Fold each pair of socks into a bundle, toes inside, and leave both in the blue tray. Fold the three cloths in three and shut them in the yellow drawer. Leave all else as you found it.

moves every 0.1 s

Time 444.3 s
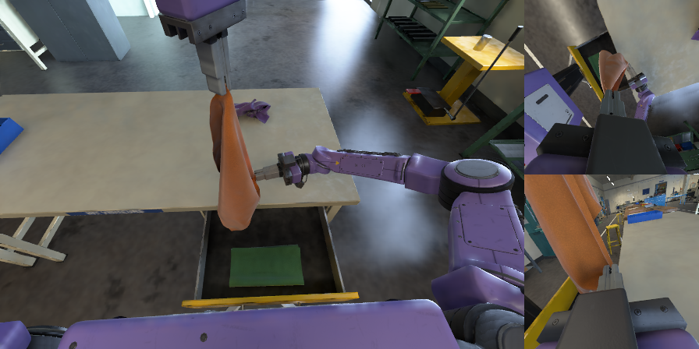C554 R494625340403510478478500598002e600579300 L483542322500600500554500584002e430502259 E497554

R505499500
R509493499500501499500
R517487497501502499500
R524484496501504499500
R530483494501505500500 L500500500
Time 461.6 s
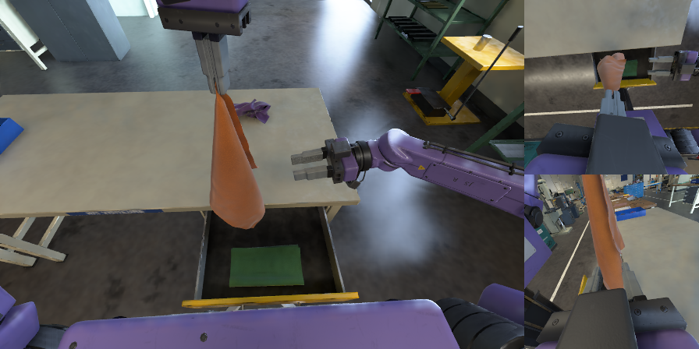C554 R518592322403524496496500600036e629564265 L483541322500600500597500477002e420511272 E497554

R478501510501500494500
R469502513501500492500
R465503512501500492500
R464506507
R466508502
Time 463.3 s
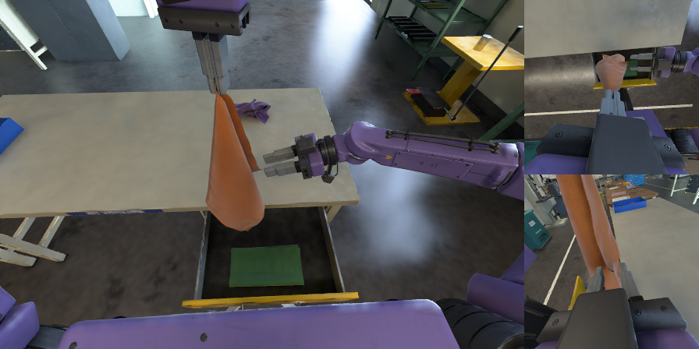C554 R501595326405532497496500600030e619557280 L483541322500600500597500477002e420511272 E497554

R484505499
R477508498
R476508498499500500500
R482507498
hold
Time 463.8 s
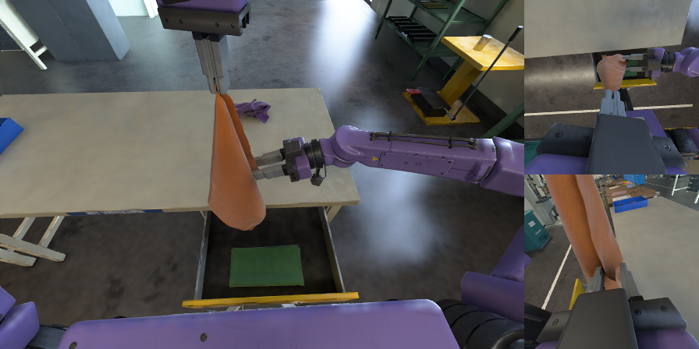C554 R494597325406533496496500600030e616557285 L483541322500600500597500477002e421511272 E497554

R496501499
hold
hold
hold
hold
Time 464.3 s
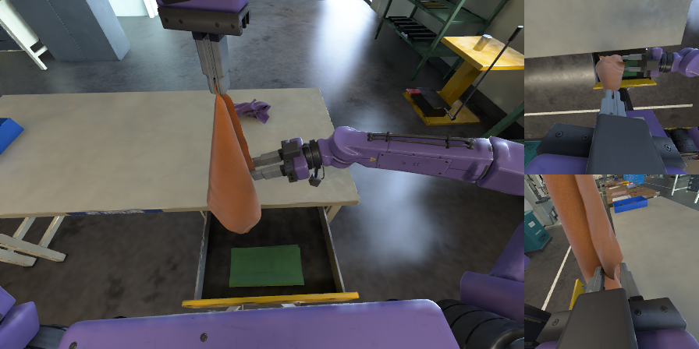C554 R493598325405532496496501600030e615557286 L483541322500600500597500477002e420511272 E497554

R500500500
hold
hold
hold
hold
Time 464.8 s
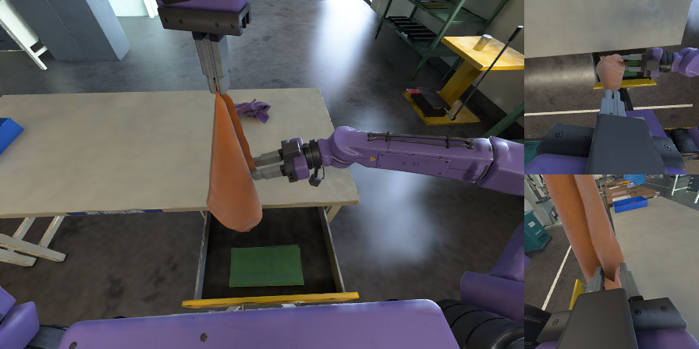C554 R493598325405532496496500600030e615557286 L483541322500600500597500477002e420511272 E497554

R500500500500500500470
hold
hold
hold
hold
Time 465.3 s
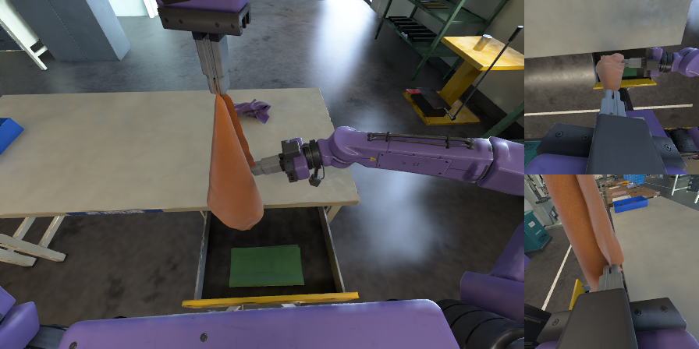C554 R493598325405532496496501600002e615557286 L483541322500600500597500477002e420511272 E497554

hold
hold
hold
hold
hold
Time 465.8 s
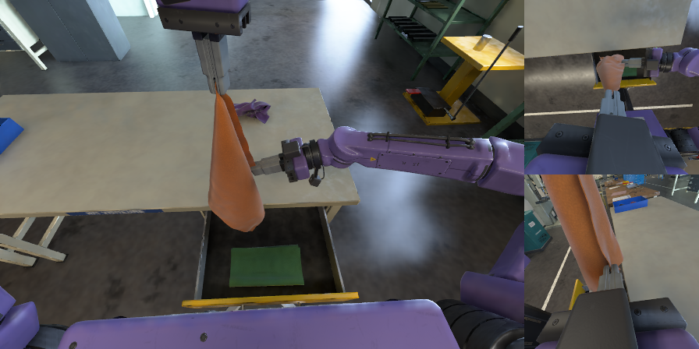C554 R493598325405532496496501600002e615557286 L483541322500600500597500477002e421511272 E497554

hold
hold
hold
hold
hold
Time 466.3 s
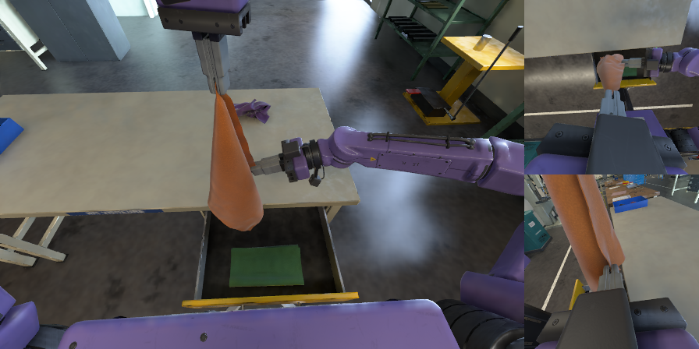C554 R493598325405532496496501600002e615557286 L483541322500600500597500477002e421511272 E497554

hold
hold
hold
hold
hold
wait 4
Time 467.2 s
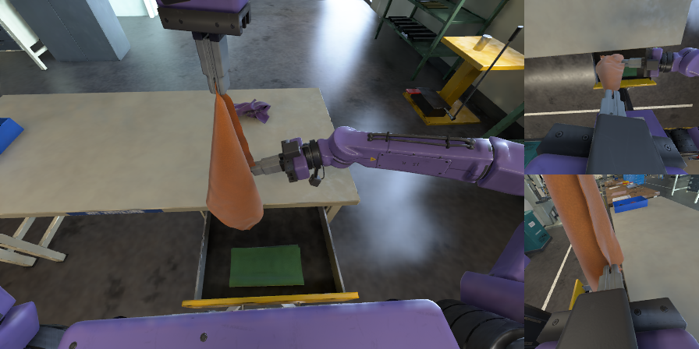C554 R493598325405532496496501600002e615557286 L483541322500600500597500477002e421511272 E497554

hold
hold
hold
hold
hold
